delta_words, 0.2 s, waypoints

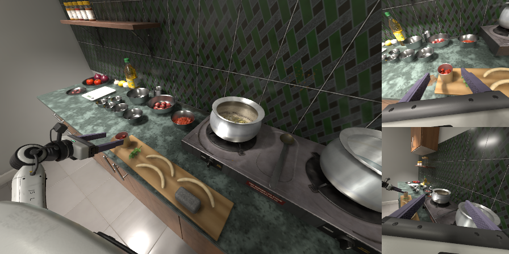R 406 183 -1, -32 7 94, 95 0 32, 128. L -363 444 443, 37 50 78, 90 0 -43, 100. Base. Head 23 40. Camera 548, 0 64 76, 100 0 0

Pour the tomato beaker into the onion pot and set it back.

R right 0 L right 1 up 1 tipaway 0 B500500500
